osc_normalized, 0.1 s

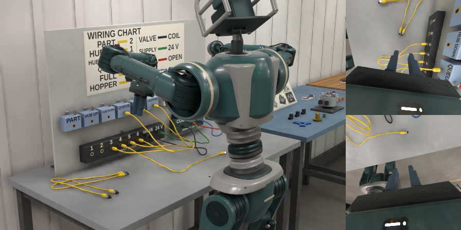R 299 -308 277, -26 0 -97, 1 -100 0, 28. L 473 41 246, 5 25 -97, 98 -18 0, 27. Base. Camera -870 1281 723, 66 -71 -26, -73 -68 -1

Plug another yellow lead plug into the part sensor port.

[0.000, 0.000, 0.000, 0.000, 0.000, 0.000, 0.50, -0.060, 0.039, -0.015, 0.001, -0.004, 0.263, 0.52, 0.000, 0.000, 0.000]
